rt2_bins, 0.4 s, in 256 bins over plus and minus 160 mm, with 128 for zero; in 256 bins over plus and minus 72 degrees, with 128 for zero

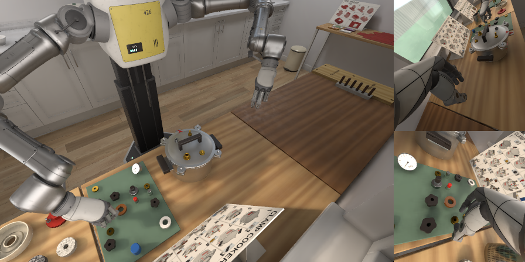R 582 -449 41, -7 -8 -99, 61 78 -10, 19, tips 16 26 122, 17 75 123, 7 47 80, -11 43 71. L 602 271 232, 0 0 -100, -57 82 0, 32, tips 15 -27 135, 26 -74 136, 7 -75 136, -11 -43 71. Base. Camera 956 -342 703, -55 44 -71, 61 79 2

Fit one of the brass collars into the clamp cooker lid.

0 129 128 110 128 128 128 236 130 136 129 129 122 128 128 128 128 128 128 128 129 128 128 128 128 128 177 128 128 128 128 128 128 128 128 128 128 128 128 128 128 128
